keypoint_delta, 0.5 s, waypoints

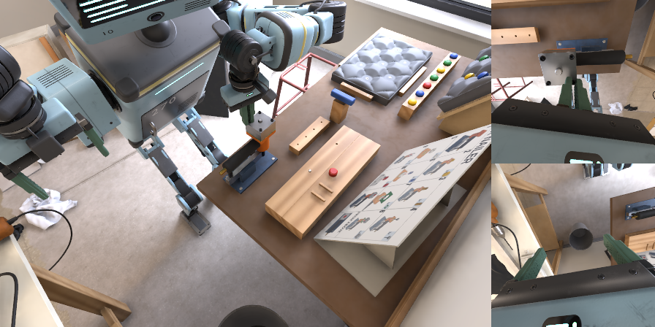R -342 405 289, 0 100 0, 70 0 72, 110. L -42 579 556, -1 100 1, -87 0 -49, 7. Base. Camera 768, -7 82 57, 100 8 0

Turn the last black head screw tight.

R500500500 L501499500504500521494500480 B500500500
